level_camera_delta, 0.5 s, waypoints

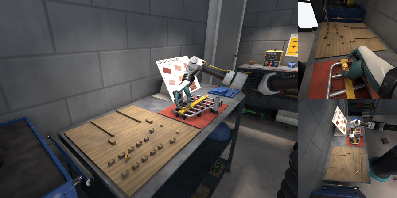R 177 325 743, 14 88 -45, -96 1 -29, 25, tips 15 19 125, 15 75 125, 7 44 65, -10 42 57, -22 42 52. Base. Camera 393, -1 36 93, 100 2 0

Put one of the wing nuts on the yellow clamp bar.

R500501500500500500508t500494500i500505500m500500502r500500501l501499501 B500500500
